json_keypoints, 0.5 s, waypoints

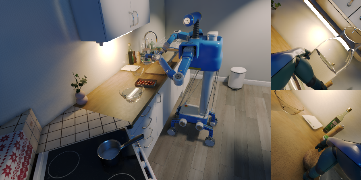R 501 -63 54, 0 0 -100, 99 17 0, 87, tips 15 -4 125, 21 98 126, 4 98 125. L 531 221 255, 55 -84 2, -84 -55 4, 96, tips 8 7 123, 20 -107 123, 2 -102 125. Base. Camera -226 1833 825, 44 -74 -50, -88 -45 -11
{"right": {"points": [501.4, -63.6, 174.4, 448.1, -72.1, 54.6, 553.6, -54.0, 54.2], "thumb": [15.0, -4.4, 124.5], "index": [21.2, 97.6, 125.6], "middle": [3.6, 97.5, 125.3]}, "left": {"points": [464.7, 321.3, 251.8, 482.0, 189.2, 257.1, 579.0, 252.7, 252.2], "thumb": [8.4, 7.3, 122.9], "index": [20.2, -107.5, 123.1], "middle": [1.7, -101.9, 124.8]}, "base": [0.0, 0.0, 0.000]}

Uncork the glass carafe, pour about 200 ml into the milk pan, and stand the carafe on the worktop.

{"right": {"points": [497.3, -64.8, 223.4, 445.1, -73.1, 103.4, 549.0, -55.2, 103.3], "thumb": [15.0, -3.4, 124.5], "index": [21.2, 96.5, 125.7], "middle": [3.7, 98.0, 125.1]}, "left": {"points": [458.4, 373.6, 281.8, 505.1, 251.8, 286.3, 578.8, 323.2, 283.5], "thumb": [15.8, -18.7, 124.9], "index": [20.2, -79.1, 128.6], "middle": [3.5, -85.0, 124.9]}}
